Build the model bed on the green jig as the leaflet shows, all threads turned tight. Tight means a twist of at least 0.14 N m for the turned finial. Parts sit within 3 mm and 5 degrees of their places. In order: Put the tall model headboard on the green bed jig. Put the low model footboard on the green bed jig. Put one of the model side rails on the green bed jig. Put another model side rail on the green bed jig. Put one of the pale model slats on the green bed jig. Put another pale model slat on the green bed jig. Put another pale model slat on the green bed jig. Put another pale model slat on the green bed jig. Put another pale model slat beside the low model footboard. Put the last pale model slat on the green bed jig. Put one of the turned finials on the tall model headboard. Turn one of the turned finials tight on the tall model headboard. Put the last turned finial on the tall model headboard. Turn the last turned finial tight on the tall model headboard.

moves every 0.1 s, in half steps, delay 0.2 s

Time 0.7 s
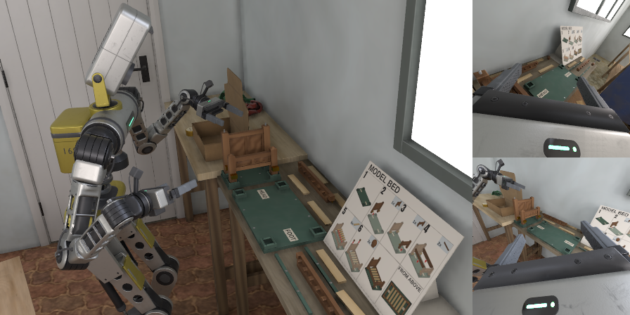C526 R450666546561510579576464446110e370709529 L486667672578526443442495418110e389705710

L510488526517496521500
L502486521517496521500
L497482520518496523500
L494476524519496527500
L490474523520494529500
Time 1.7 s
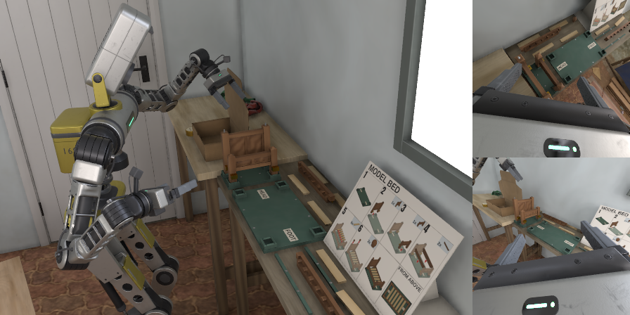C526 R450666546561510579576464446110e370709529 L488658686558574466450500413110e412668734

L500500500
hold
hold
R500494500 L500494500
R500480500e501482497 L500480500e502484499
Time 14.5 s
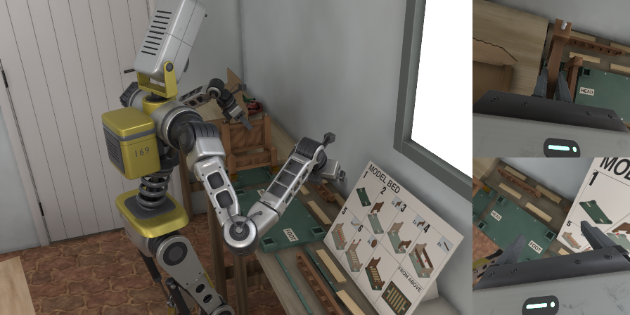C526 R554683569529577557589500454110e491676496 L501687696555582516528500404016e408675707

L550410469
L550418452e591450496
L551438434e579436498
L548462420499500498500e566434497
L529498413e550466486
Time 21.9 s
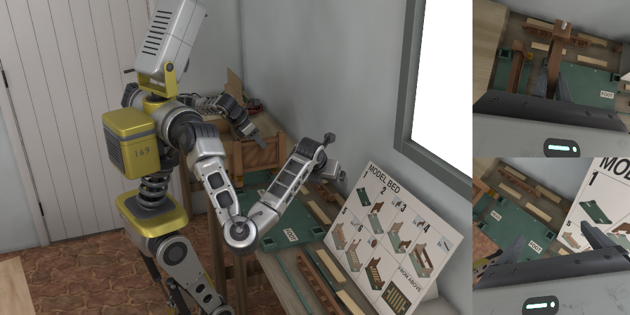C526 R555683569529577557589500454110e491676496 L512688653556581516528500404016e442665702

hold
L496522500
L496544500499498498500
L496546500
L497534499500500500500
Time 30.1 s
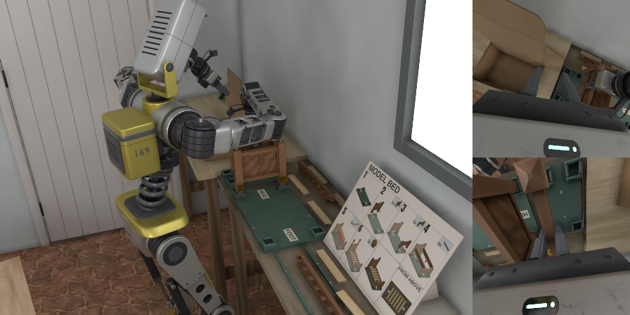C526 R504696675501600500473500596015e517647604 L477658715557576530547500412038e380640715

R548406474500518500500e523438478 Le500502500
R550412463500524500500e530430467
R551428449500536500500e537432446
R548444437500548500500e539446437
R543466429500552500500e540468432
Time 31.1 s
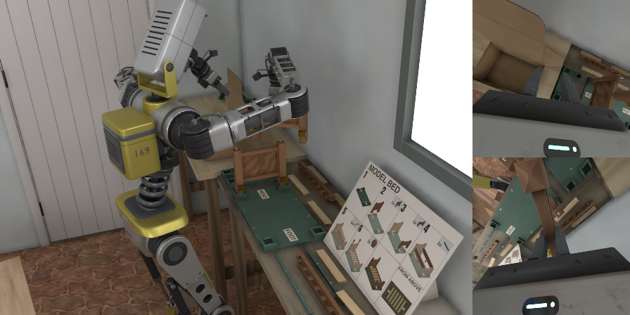C526 R527662651500600500534500594015e533621580 L477658715557576530547500412038e380641715

R517500435498556501500
R514498434498556501500
R512498433500554500500
R508496430500554500500
R507496426500556500500
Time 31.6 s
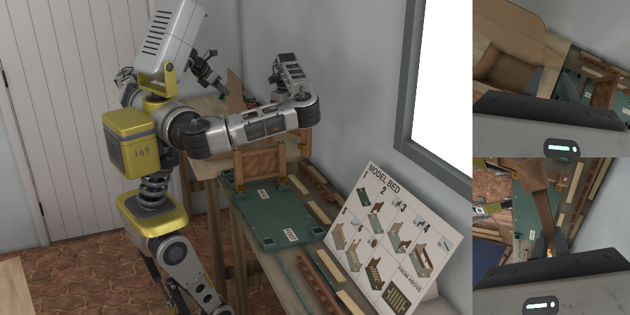C526 R532663633500600499576500565015e538622562 L477658715557576530547500412038e381641715

R505498422500556500500
R501498418500556500500
R499498412498554501500
R498502410498554501500
R496506411501556502500
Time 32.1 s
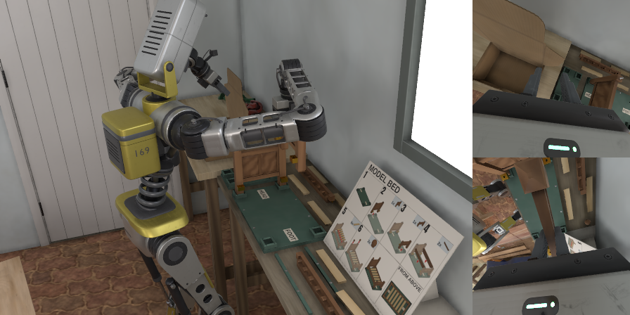C526 R533663612500600500598500518015e538623542 L477658715557576530547500412038e381641715

R494514416500556500500
R492524421498554501500
R494536431498554501500
R495546439500556500500
R495554450500556500500
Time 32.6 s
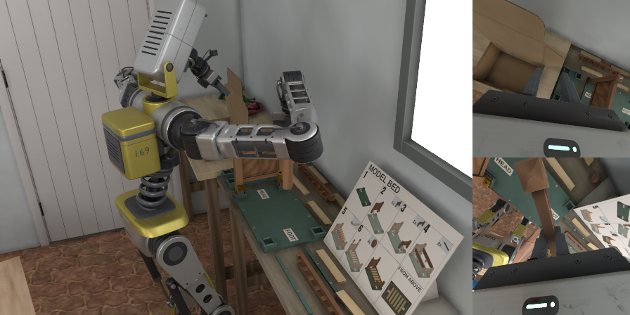C526 R532666589500600500594500467015e531626518 L477657715557576530547500412038e381641715

R496562458498554501500
R497572467498554501500
R498578475500554500500
R497582482500554500500
R497582488500550500500
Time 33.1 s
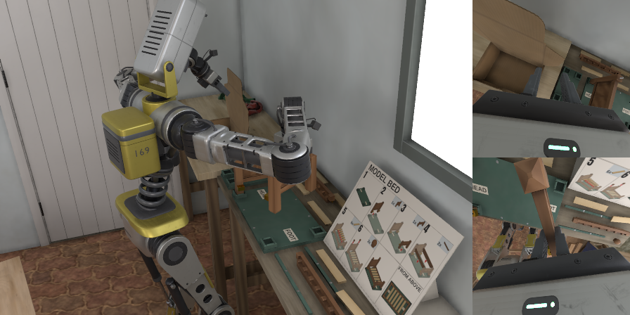C526 R531682576500600500565500424015e523633505 L477658715557577530547500412038e381641715

R500568494500540500500
R499548498500528500500
R498524501500514500500
hold
hold
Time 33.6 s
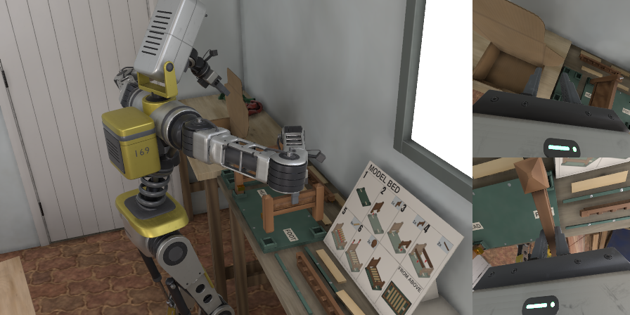C526 R530701573500600500530500405015e521637502 L477657715557576530547500412038e381641715

hold
hold
R500524500498500501500
R500548500497500503500
R500550500
R501536502
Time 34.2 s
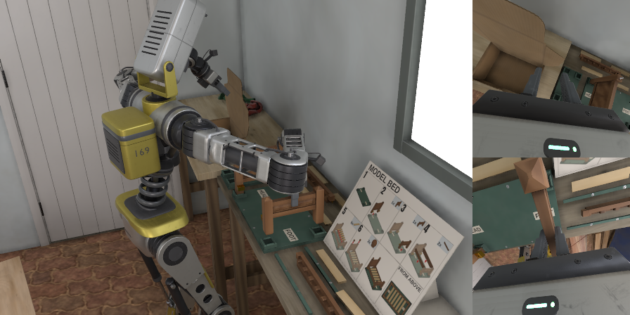C526 R530704573500600499528500404015e521638503 L477657715557576530547500412038e381641715

R500528500
R498526501e505502507
R500516500e505498507
R499510498
hold
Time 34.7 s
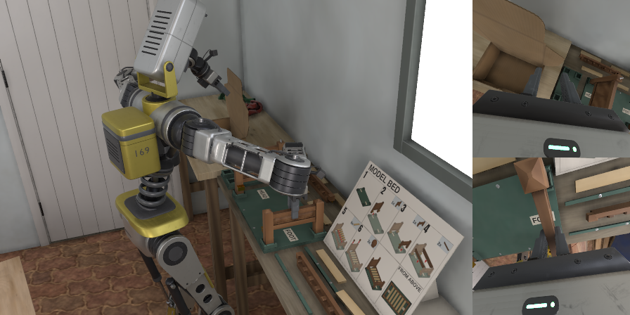C526 R530714573499600499528499404015e523640505 L477657715557576530547500412038e381640715

hold
R502500499500500500500
hold
hold
hold
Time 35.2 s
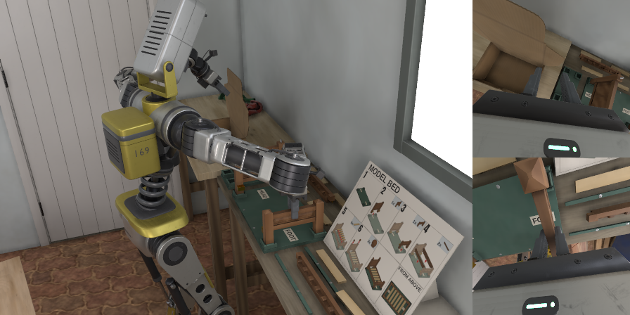C526 R530714573499600499528499404015e523639505 L477658715557577530547500412038e381641715

R500500500
hold
hold
hold
R500500500500500500523
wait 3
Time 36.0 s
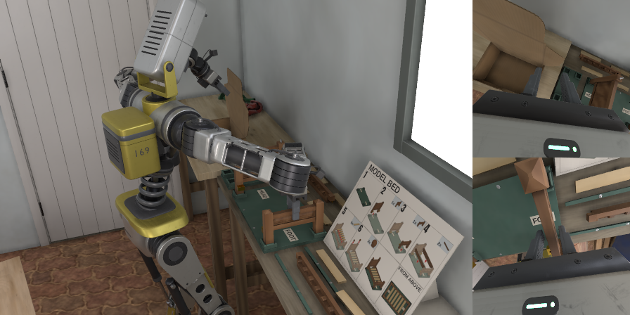C526 R530714573499600499528500404038e523639505 L477657715557576530547500412038e381641715

hold
R500490500
R500472500499498503500
R501458504500496500500
R504454509500494496500
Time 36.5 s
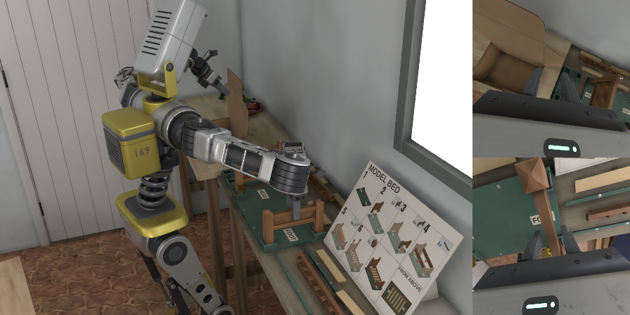C526 R530713573499600499528499404038e522639504 L477658715557576530547500412038e381641715

R512454530506486487500
R523452558509474479500
R532452580513464473500
R535456592516462470500
R536460595518462471500
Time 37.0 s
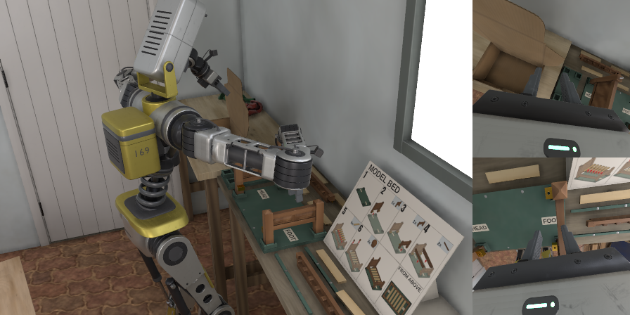C526 R534700582510599504542500409038e524637507 L477657715557576530547500412038e381641715

R536462595521460472500e524494542
R534466596524460473500e519492536
R533468597526460474500
R531470598528462478500
R531470598529462482500
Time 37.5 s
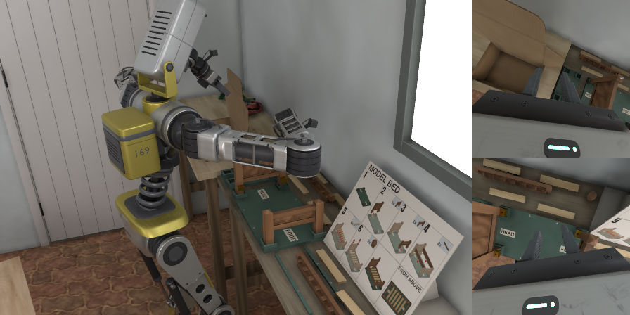C526 R544690608529591530572499431038e532636518 L477658715557576530547500412038e381641715

R527474582524468486500
R519480559519476488500
R510488535512486493500
hold
hold
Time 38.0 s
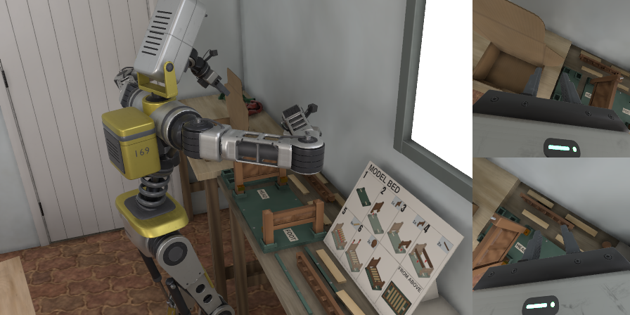C526 R551683629529578556589500454038e535637525 L477657715557576530547500412038e381641715

hold
hold
B499500498
B495500487
R500500500 B488500470
R501500497 L500498496 B482501455
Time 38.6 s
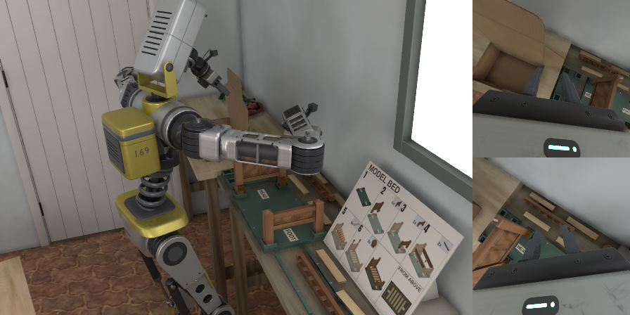C526 R551682629529577557589500454038e535638526 L478658715557577530547500412038e381641715

R500498496 L500498496 B479501449
B482501454
B488500469
B498500486
R500502504 L500502504 B512500488
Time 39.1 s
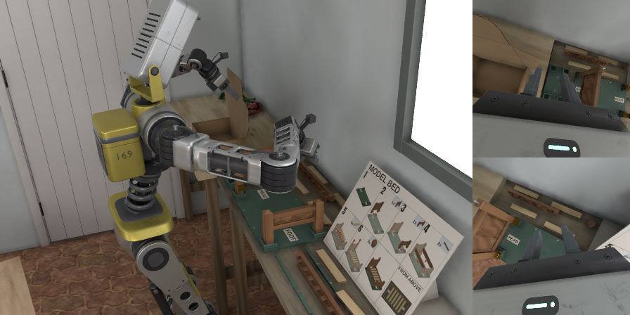C526 R547682603538577552581500441038e516638505 L489657700561576521532500405038e393641716

B529500478
R504504500 L506504500 B540499466
B542499463
B533499470
B517499485
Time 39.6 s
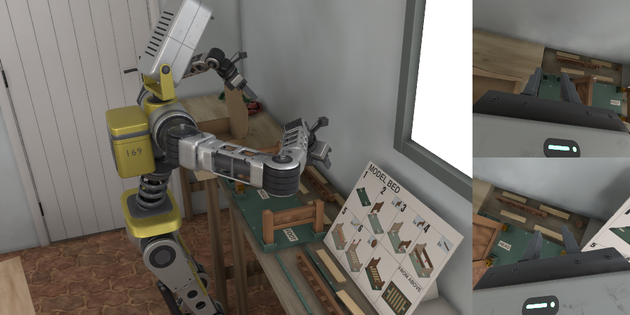C526 R559683597542577548575500434038e517638501 L510658698563577515524500403038e411641721

R496496501 L492496501
hold
hold
hold
hold
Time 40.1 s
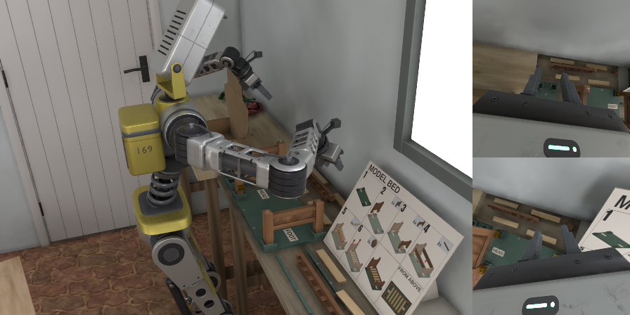C526 R565682593544577546572500431038e521638499 L519657697563576513520500402038e427641724

L500500500
hold
hold
R495504483497492503500
R489510461492484507500
R485520441489478509500
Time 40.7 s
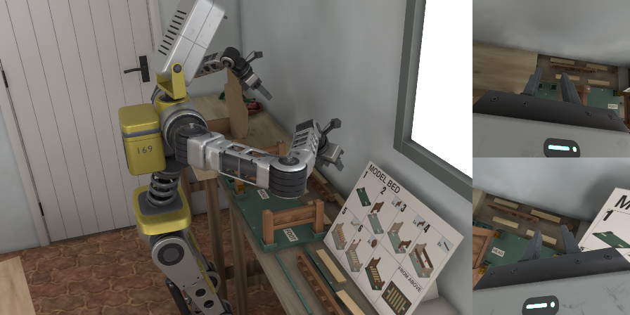C526 R565683593544577547573500432038e521638499 L520658697563576513520500402038e427641724

R483530431485472510500
R483534425483470511500
R481534426481468512503
R482534428480468510500
R482536428480468508500
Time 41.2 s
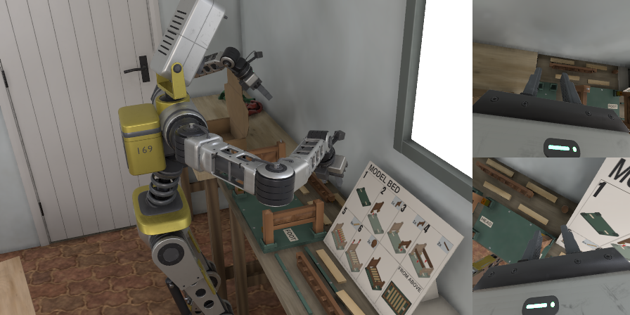C526 R561689576526586544587500450038e513637490 L520658697563576513520500402038e427641724

R483536425479468506500
R482534423481468506500
R479536420481468506500
R476538413478468505500
R473538407477470503500
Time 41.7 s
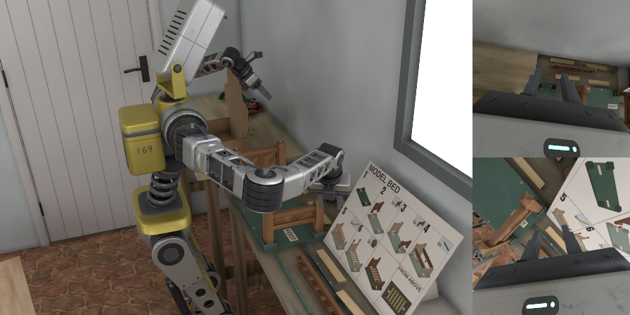C526 R556698556508594533598500478041e506637484 L520658697563576513520500402038e427641724

R473540405478470500500
R470542404480468499500
R471542402480468499500
R472544404480470497500
R474544409480472497500
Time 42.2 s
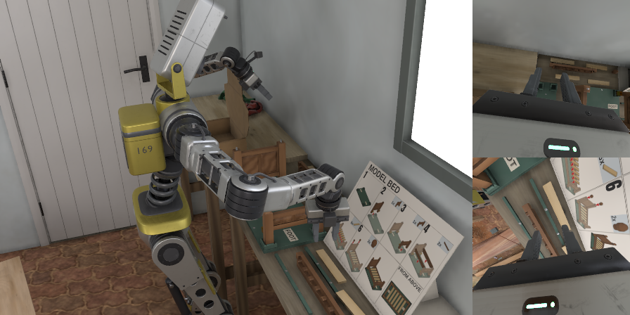C526 R548709530499599515600500507041e496637478 L520658697563576513520500402038e427641724

R481538432483476496500
R489530457488484496500
R494516481495492498500
hold
R500500500
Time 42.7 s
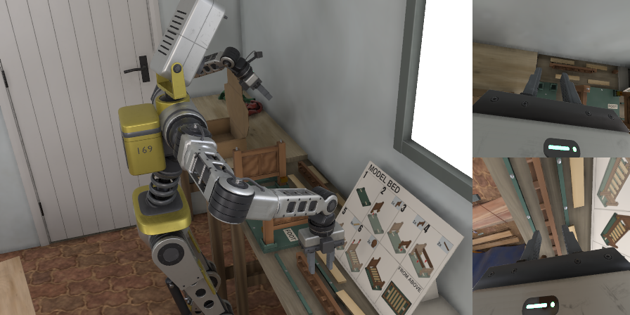C526 R543719512500600500596500528041e488637474 L520658697563576513520500402038e427641724

hold
R500504500
R498522501498500501500
R498544501
R498562501
R497568499
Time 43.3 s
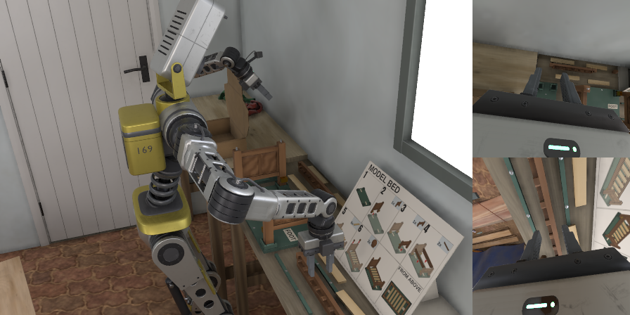C526 R542721512500600500596500528041e488637474 L520657697563576513520500402038e427641724

R497556499
R500540500
R500520500
hold
R500500500
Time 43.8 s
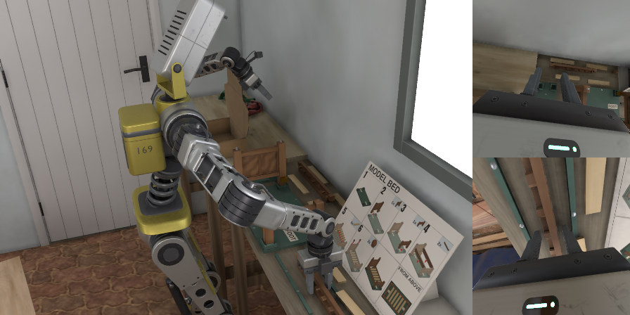C526 R542736512500600499596500528041e494641477 L520657697563576513520500402038e427641724

R501500502500500500460
hold
hold
hold
R500496500
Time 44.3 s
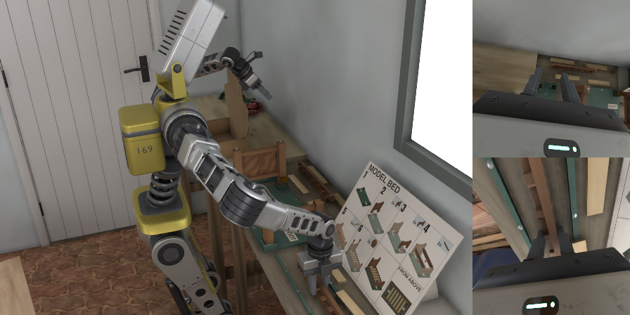C526 R542737512500600499596500528023e494641477 L520658697563576513520500402038e427641724

R500478500
R500460500
R500454500
R500460500
R500476500
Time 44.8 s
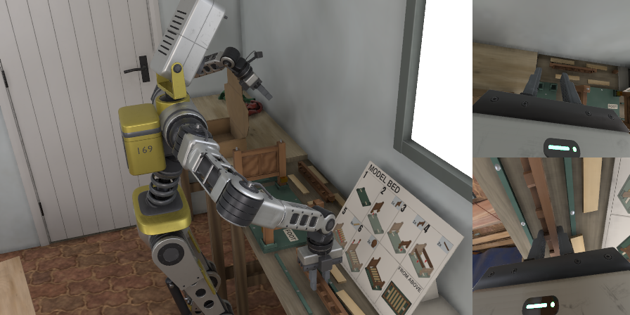C526 R542732512500600499596500528023e492640476 L520658697563576513520500402038e427641724

hold
hold
hold
R508478514
R516454530
R524432549
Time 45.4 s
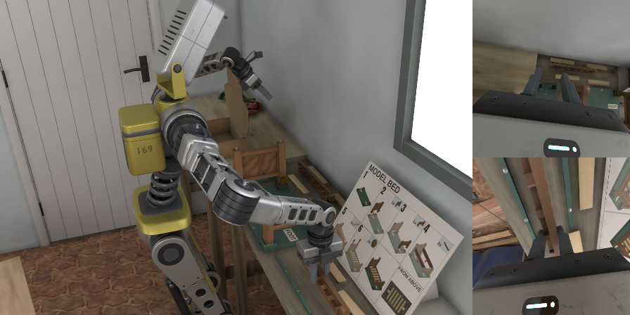C526 R542727512500600499596500528023e490638475 L520658697563576513520500402038e427641724

R527422560
R526418569
R519422579
R514430587
R506440595
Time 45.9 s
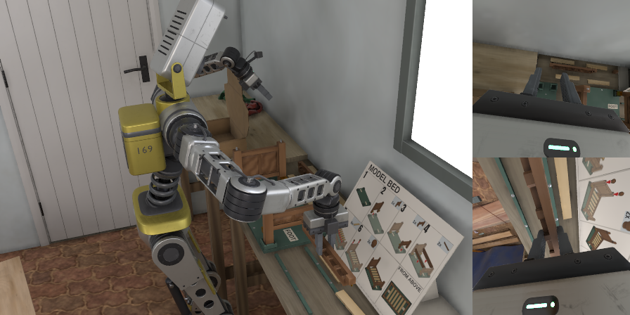C526 R548710525500600499596500528023e496638478 L520658697563576513520500402038e427641724

R497452600
R489464606e562496553
R483476608e564494563
R481482609e563496570
R480488611
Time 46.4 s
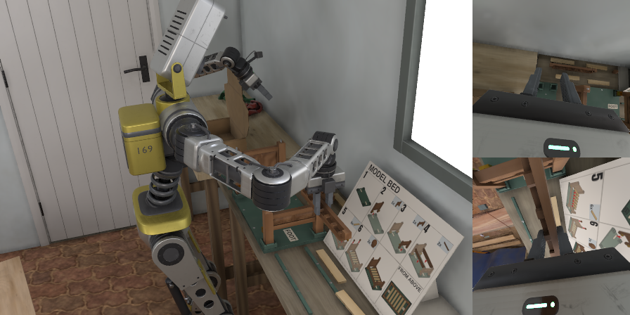C526 R549695551500600499596500528023e512638489 L520657697563576513520500402038e427641724

R480494611
R480500611
R482504611
R482508611502500499500
R482510611
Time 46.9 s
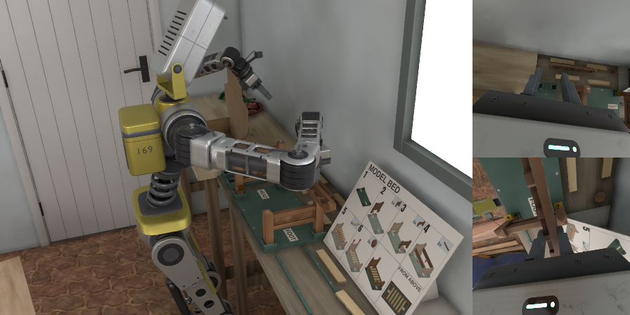C526 R544693581500600499596501528023e528639511 L520658697563577513520500402038e427641724

R481514609
R483518602
R488522576
R492522551
R496514523
